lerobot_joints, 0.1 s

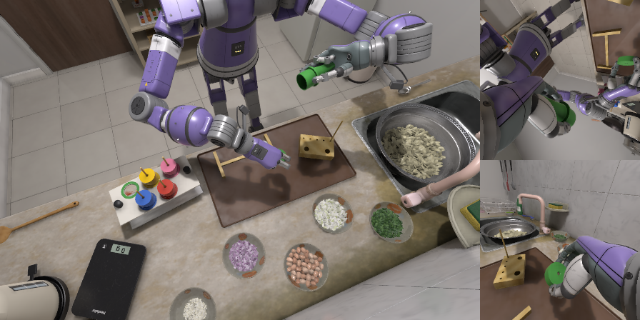R joints 69 40 -49 102 74 -56 23, 518 -35 150, -12 47 -88, 86 50 15, 42, tips 15 18 124, 24 75 125, 6 75 125, -10 43 55. L joints 94 40 -46 86 -39 91 9, 451 50 400, 14 -99 -3, 83 10 55, 33, tips 16 -22 124, 24 -70 125, 7 -70 125, -10 -43 56. Torso joints 494. Base. Camera 814 -256 855, -42 13 -90, 34 94 -2
{"right_j1.pos": 69.1, "right_j2.pos": 39.7, "right_j3.pos": -49.1, "right_j4.pos": 101.6, "right_j5.pos": 73.8, "right_j6.pos": -56.2, "right_j7.pos": 23.0, "right_grip.pos": 44, "right_thumb_x.pos": 15.2, "right_thumb_y.pos": 17.5, "right_thumb_z.pos": 124.3, "right_index_x.pos": 24.2, "right_index_y.pos": 75.2, "right_index_z.pos": 125.0, "right_middle_x.pos": 5.9, "right_middle_y.pos": 74.6, "right_middle_z.pos": 125.0, "right_ring_x.pos": -9.9, "right_ring_y.pos": 42.9, "right_ring_z.pos": 55.5, "left_j1.pos": 93.8, "left_j2.pos": 40.1, "left_j3.pos": -46.4, "left_j4.pos": 85.8, "left_j5.pos": -39.3, "left_j6.pos": 91.3, "left_j7.pos": 8.5, "left_grip.pos": 34, "left_thumb_x.pos": 15.9, "left_thumb_y.pos": -22.1, "left_thumb_z.pos": 123.9, "left_index_x.pos": 24.0, "left_index_y.pos": -70.4, "left_index_z.pos": 125.3, "left_middle_x.pos": 6.6, "left_middle_y.pos": -69.9, "left_middle_z.pos": 125.1, "left_ring_x.pos": -9.8, "left_ring_y.pos": -42.7, "left_ring_z.pos": 55.7, "t1.pos": 493.5, "forward.pos": 0.0, "left.pos": 0.0, "turn_left.pos": 0.0}

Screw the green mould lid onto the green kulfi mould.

{"right_j1.pos": 66.0, "right_j2.pos": 42.9, "right_j3.pos": -41.3, "right_j4.pos": 102.3, "right_j5.pos": 87.2, "right_j6.pos": -53.9, "right_j7.pos": 24.6, "right_grip.pos": 29, "right_thumb_x.pos": 17.8, "right_thumb_y.pos": 49.2, "right_thumb_z.pos": 115.2, "right_index_x.pos": 22.5, "right_index_y.pos": 58.4, "right_index_z.pos": 121.4, "right_middle_x.pos": 5.5, "right_middle_y.pos": 58.9, "right_middle_z.pos": 120.1, "right_ring_x.pos": -9.8, "right_ring_y.pos": 42.5, "right_ring_z.pos": 55.7, "left_j1.pos": 92.7, "left_j2.pos": 38.6, "left_j3.pos": -46.9, "left_j4.pos": 83.0, "left_j5.pos": -35.1, "left_j6.pos": 91.2, "left_j7.pos": 13.4, "left_grip.pos": 19, "left_thumb_x.pos": 18.8, "left_thumb_y.pos": -51.8, "left_thumb_z.pos": 114.0, "left_index_x.pos": 21.5, "left_index_y.pos": -53.5, "left_index_z.pos": 120.4, "left_middle_x.pos": 6.0, "left_middle_y.pos": -55.3, "left_middle_z.pos": 119.6, "left_ring_x.pos": -9.8, "left_ring_y.pos": -41.9, "left_ring_z.pos": 56.5, "t1.pos": 493.5, "forward.pos": 0.1, "left.pos": -0.2, "turn_left.pos": 0.0}
